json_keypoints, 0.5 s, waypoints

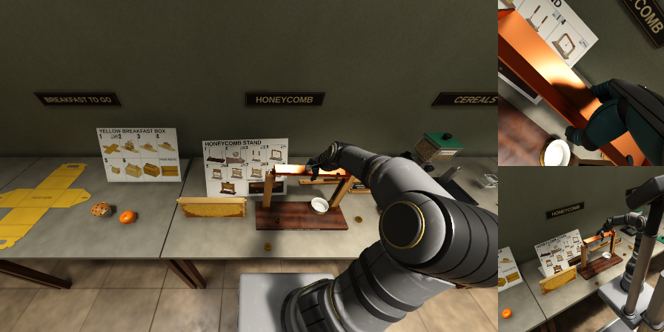R 486 -87 263, -7 3 -100, 100 -3 -8, 21, tips 12 23 102, 19 63 104, 5 51 102. Base. Head 0 45. Camera 21 158 784, 71 0 -71, 0 -100 0
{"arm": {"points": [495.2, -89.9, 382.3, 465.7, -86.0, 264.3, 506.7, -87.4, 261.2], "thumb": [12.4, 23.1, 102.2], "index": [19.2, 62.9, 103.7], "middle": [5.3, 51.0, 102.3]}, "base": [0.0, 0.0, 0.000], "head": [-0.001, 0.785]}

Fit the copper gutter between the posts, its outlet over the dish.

{"arm": {"points": [494.7, -90.0, 313.3, 473.0, -86.3, 194.6, 498.3, -87.1, 192.7], "thumb": [17.1, 53.1, 89.2], "index": [17.3, 47.0, 100.8], "middle": [4.6, 40.5, 98.8]}, "base": [0.0, -0.1, 0.000], "head": [-0.002, 0.784]}
